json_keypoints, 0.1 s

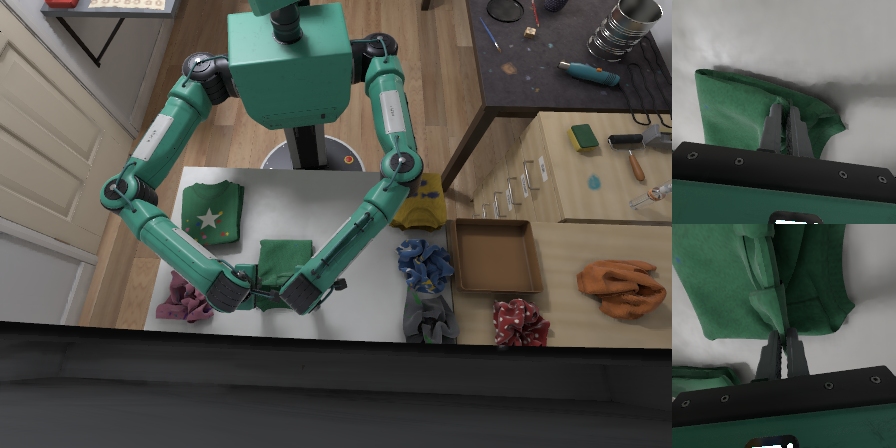R 642 -182 62, -27 9 -96, 95 -17 -28, 7. L 665 -45 61, -29 0 -96, 94 -17 -29, 7. Base. Camera 857 22 970, -37 4 -93, 14 99 -1
{"right": {"points": [674.3, -192.3, 177.4, 628.9, -179.6, 66.2, 654.6, -184.1, 58.5]}, "left": {"points": [699.6, -44.3, 176.1, 677.4, -47.0, 57.4, 651.9, -42.4, 65.2]}, "base": [0.0, 0.0, 0.000]}

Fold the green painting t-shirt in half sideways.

{"right": {"points": [685.3, -194.3, 157.5, 639.4, -181.8, 46.6, 664.5, -186.3, 38.9]}, "left": {"points": [712.6, -46.1, 155.1, 688.6, -49.0, 36.8, 663.7, -44.5, 44.7]}, "base": [0.0, 0.1, 0.000]}
